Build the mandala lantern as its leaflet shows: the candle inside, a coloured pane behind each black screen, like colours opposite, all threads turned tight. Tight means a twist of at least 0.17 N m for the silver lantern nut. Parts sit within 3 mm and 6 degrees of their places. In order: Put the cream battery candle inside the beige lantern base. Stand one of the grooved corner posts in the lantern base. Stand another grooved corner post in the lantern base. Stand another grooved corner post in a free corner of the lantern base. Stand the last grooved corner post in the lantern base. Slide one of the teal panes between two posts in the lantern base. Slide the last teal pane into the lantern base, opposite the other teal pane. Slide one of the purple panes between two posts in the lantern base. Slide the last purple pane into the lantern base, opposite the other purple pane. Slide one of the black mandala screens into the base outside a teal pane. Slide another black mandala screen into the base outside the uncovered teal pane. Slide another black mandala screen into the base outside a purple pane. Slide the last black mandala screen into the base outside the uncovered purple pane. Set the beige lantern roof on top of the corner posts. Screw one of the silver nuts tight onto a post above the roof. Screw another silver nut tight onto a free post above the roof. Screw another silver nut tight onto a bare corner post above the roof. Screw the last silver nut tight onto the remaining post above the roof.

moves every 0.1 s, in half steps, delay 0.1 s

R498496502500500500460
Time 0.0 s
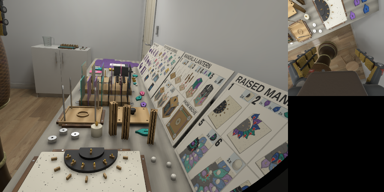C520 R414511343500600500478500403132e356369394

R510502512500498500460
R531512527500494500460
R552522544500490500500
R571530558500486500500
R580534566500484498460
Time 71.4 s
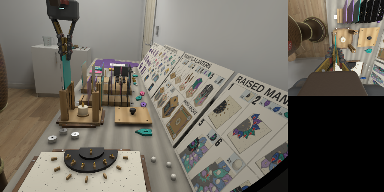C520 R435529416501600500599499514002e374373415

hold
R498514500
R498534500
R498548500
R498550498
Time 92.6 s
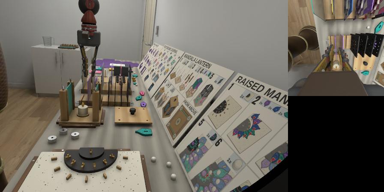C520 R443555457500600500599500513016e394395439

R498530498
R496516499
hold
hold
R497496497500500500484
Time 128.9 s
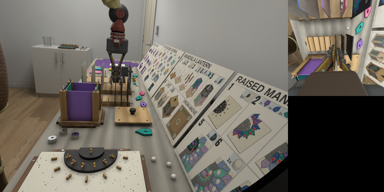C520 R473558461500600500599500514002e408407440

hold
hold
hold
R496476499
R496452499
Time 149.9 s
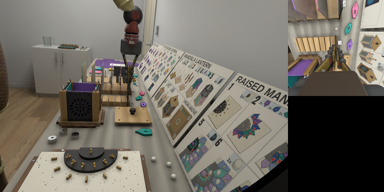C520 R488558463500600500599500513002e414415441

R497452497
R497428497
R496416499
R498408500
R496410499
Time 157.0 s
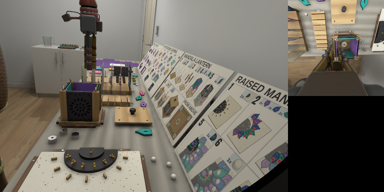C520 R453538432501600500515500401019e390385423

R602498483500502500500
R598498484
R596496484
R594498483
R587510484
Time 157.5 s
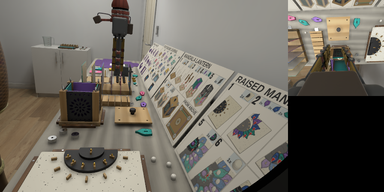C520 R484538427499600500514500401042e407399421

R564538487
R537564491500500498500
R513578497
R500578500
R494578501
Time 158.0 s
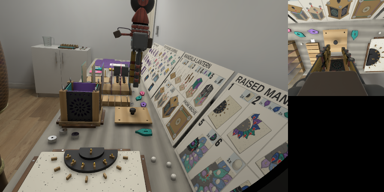C520 R498553425499600500514500401042e418415420

R494574499
R496558499
R498538500
R496516499
hold
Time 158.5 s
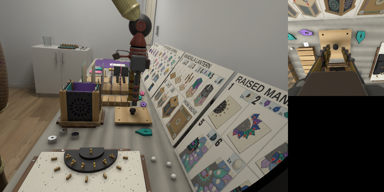C520 R497569425500600500514500401042e422425420

hold
hold
R498510500
R500524502
R498532502
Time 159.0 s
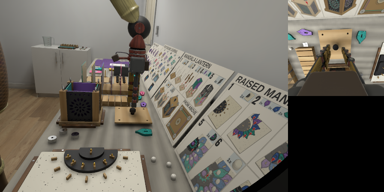C520 R497571426500600500514500401042e423427421

R498532500
R496526499
R496518499
R497506497
hold
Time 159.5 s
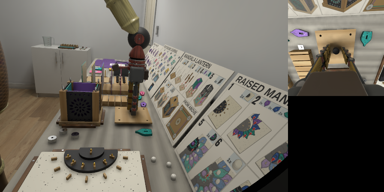C520 R497579426500600500514500401042e425432421

hold
R498496500500502500472
hold
hold
hold
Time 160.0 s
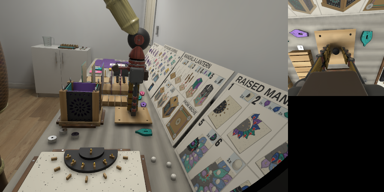C520 R497579426500600500513500401041e425432421

hold
hold
hold
hold
hold
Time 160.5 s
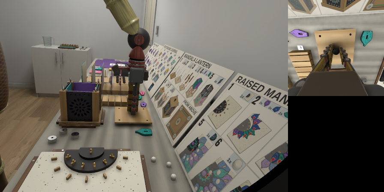C520 R497579426500600500513500401024e425432421

hold
hold
hold
R496474499
R496448499
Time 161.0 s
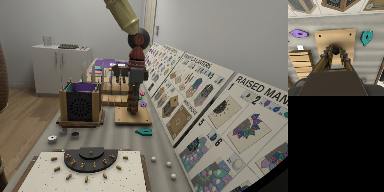C520 R497579426500600500513500401023e424431421

R498422498
R497414497
R498410498
R498410500
R498410500
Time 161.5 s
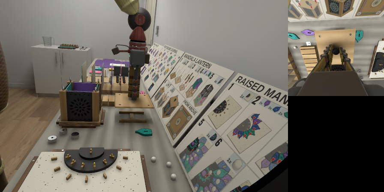C520 R497558426501600500513500401023e418415420

R494410499
R482414496
R463422492
R433452488500498500500
R407482484
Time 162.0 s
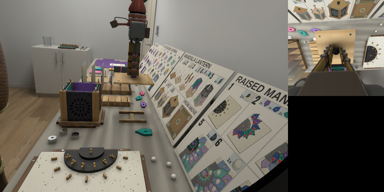C520 R492536425501600500513500401023e407398419

R394500481500498502500
R396500482500498502500
R399502482500498502500
R409504485
R431502487500498500500
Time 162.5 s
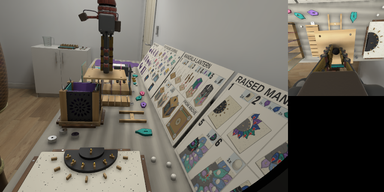C520 R465537420501600500515500401023e393387417

R455500490
R477500495
R492504498
hold
hold
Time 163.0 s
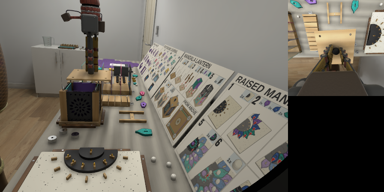C520 R456538419501600500516500401023e391386417

hold
hold
hold
R475502495500502500500
R455508492500504500500
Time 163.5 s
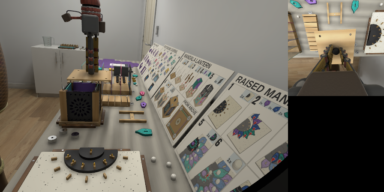C520 R456538419501600500516500401023e390385417

R455514492500504500500
R469516493
R482516496
R496510499
R498506500500502500500
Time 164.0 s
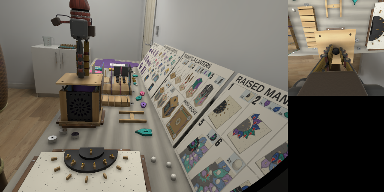C520 R448543418501600500513500401023e390386416

R496504499
R497504497
R497504497
R498504498
R498504500
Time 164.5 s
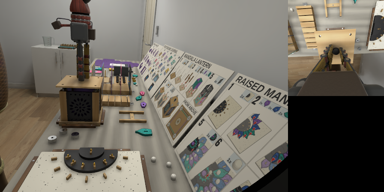C520 R448546418501600500512500401023e391387416

hold
hold
hold
hold
R498504498
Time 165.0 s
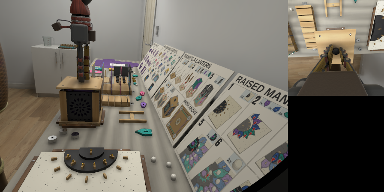C520 R448546418501600500512499401023e391388416

R498512498
R498512498
R498504500
R496498499
hold
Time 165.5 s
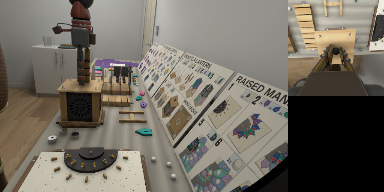C520 R448549418501600500513500401023e393390416

hold
hold
R498498498502500500516
hold
R498496500500500500500
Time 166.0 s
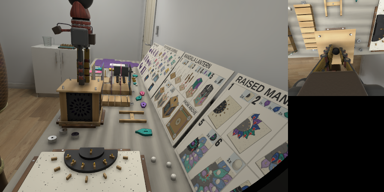C520 R448549418501600500512500401023e393390416

R496496499
hold
hold
hold
hold
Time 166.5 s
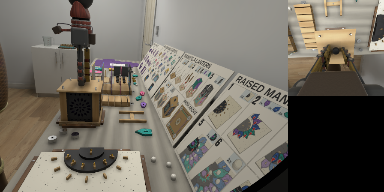C520 R448549418501600500513500401040e393390416

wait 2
R498472502
R496448507500494500494
R489440534500480500500
R480450565500466500500
R477470589500454500500
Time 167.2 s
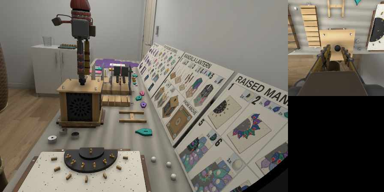C520 R447540423501600500523500403039e386383420

R476490601502446500500
R475500605502444500500
R474498603502444500500
R472496602502444500500
R472496602502442500500
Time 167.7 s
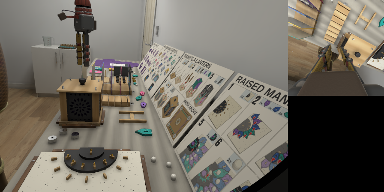C520 R440537452501600500567499426034e382382434

R472498602502442502500
R473498605502444502500
R475498605502444500500
R473498605502444500500
R473498605504444501500
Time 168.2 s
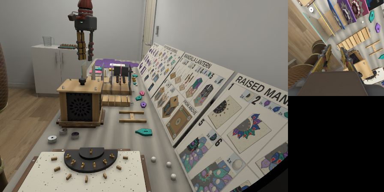C520 R433537481500600499596499471033e378384449

R475496605504444501500
R474496603502444500500
R473498605502444500500
R473498605502444500500
R476500603502444500500
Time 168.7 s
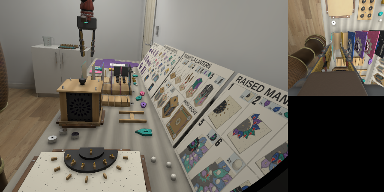C520 R427537507500600499598500518034e376388461

R477512595502448500500
R478532581502456500500
R487556550502472500500
R494578519502488500500
R498586502
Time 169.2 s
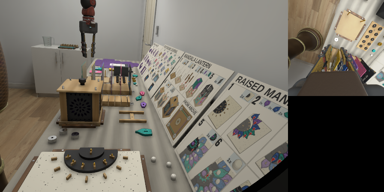C520 R422545531500600499582501557034e376398476

R499586496
R499586496
R497582497
R497564497
R497542497
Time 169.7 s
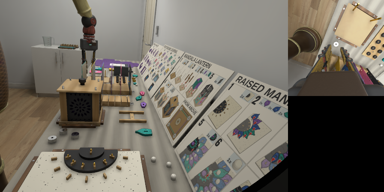C520 R422571531499600499581501559034e383416485

R497518497
R498502498
R498496498
hold
R497500497
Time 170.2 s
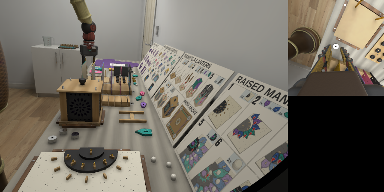C520 R422575531500600500581500558034e383418485

R496516501
R495534503
R496538501
R498530500
R496514499
